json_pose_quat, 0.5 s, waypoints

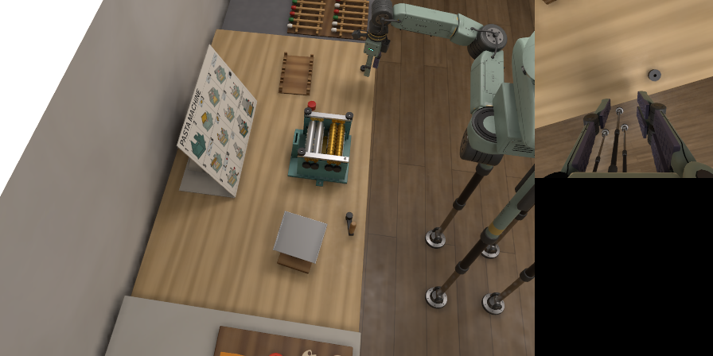R 577 -358 92, 0 1 -100, -31 -95 -1, 42. Base. Camera 704 968 1387, 11 -52 -85, -99 -17 -2
{"arm": {"position": [0.577, -0.358, 0.092], "rotation": [0.003, -0.988, 0.155, 0.001], "gripper": 0.042}, "base": [0.000, 0.000, 0.000]}

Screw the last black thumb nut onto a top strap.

{"arm": {"position": [0.594, -0.430, 0.064], "rotation": [0.000, -1.000, -0.003, 0.000]}}
